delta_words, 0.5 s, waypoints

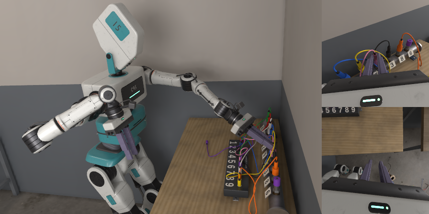R -182 609 1005, 22 97 -11, -44 0 -90, 27. L 394 686 1100, 67 47 -57, -65 1 -76, 13. Base. Camera 1659, -4 39 92, 99 11 0

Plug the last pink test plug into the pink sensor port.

R right 2 down 1 near 1 tipaway 0 L down 4 tipaway 1 tipleft 2 close 12 B500500500
